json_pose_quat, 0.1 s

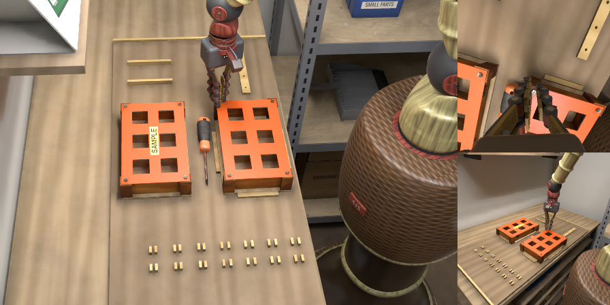R 386 -374 87, 1 0 -100, -100 4 -1, 8. Base. Camera 978 623 1208, -35 -55 -75, -87 48 5
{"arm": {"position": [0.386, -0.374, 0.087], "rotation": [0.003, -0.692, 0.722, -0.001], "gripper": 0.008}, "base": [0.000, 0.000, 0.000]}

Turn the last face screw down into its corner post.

{"arm": {"position": [0.382, -0.373, 0.087], "rotation": [0.003, -0.485, 0.875, -0.001], "gripper": 0.000}}
